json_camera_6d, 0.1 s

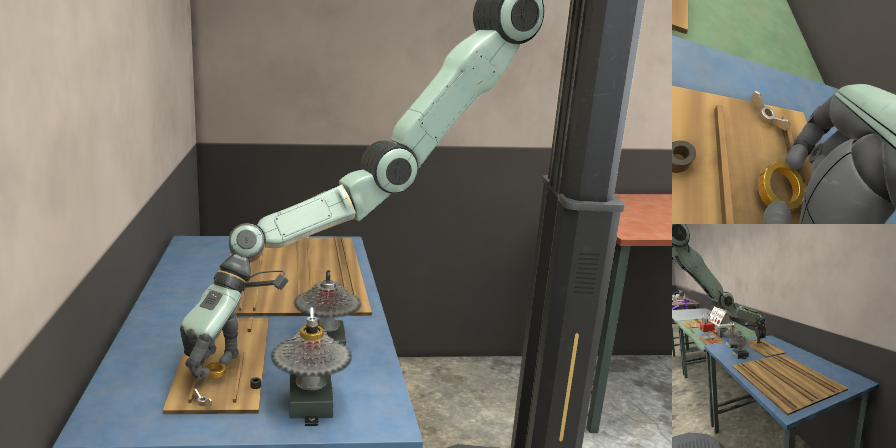R -240 289 1247, -4 96 27, -53 21 -82, 20, tips 22 29 129, 23 83 130, 8 53 77, -13 50 69. Base. Camera 678, 2 -95 -30
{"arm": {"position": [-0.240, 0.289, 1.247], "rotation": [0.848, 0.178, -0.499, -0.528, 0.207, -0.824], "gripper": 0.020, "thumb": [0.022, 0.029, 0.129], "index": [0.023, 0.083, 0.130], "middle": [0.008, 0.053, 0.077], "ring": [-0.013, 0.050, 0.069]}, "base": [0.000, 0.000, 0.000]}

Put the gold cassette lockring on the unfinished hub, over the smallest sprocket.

{"arm": {"position": [-0.237, 0.273, 1.245], "rotation": [0.848, 0.178, -0.499, -0.528, 0.207, -0.824], "gripper": 0.005, "thumb": [0.023, 0.033, 0.127], "index": [0.024, 0.078, 0.129], "middle": [0.008, 0.053, 0.077], "ring": [-0.014, 0.051, 0.068]}, "base": [0.000, 0.000, 0.000]}
